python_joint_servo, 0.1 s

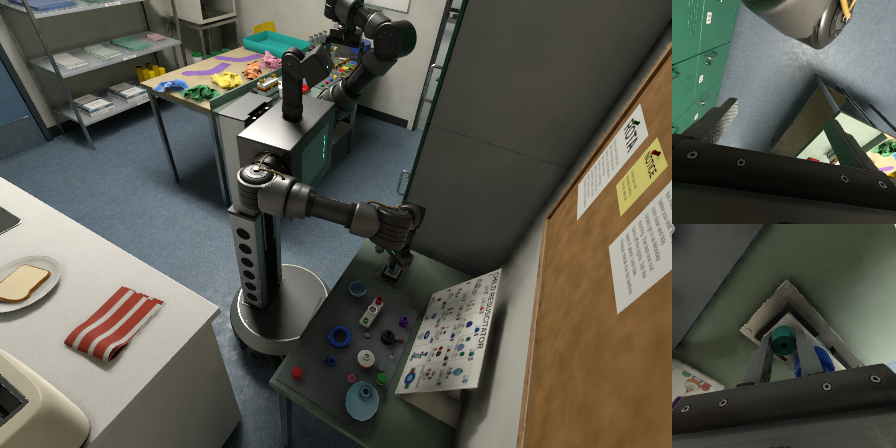R joints 88 -2 -117 84 -63 0 127, 489 -13 793, 0 0 -100, -77 64 0, 29. L joints 140 -11 16 126 83 81 -161, 75 380 1361, -6 14 -99, -99 -12 4, 110. Torso joints 728. Base. Camera 484 -893 1807, -19 69 -69, 93 35 9
right.servo_j([1.530, -0.036, -2.043, 1.473, -1.094, 0.001, 2.212])
right.gripper.move(0.029)
left.servo_j([2.444, -0.186, 0.275, 2.205, 1.448, 1.413, -2.814])
left.gripper.move(0.110)
torso.move(0.728)
base.move(0.000, 0.000, 0.000)

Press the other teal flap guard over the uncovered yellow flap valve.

right.servo_j([1.530, -0.036, -2.044, 1.470, -1.095, 0.004, 2.210])
right.gripper.move(0.000)
left.servo_j([2.443, -0.186, 0.274, 2.206, 1.448, 1.413, -2.816])
